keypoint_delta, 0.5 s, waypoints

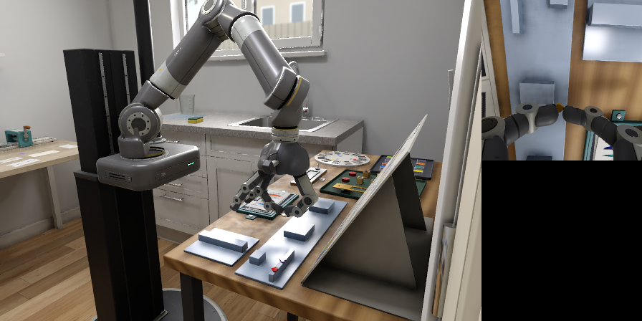R 92 327 730, -1 100 1, -85 -1 52, 4, tips 0 -17 158, 30 115 164, 0 11 160, -30 114 166. Camera 379, -1 26 97, 100 2 0

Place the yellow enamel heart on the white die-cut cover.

R502502631496500502503500498t500501499i500500500m500498499r500506495
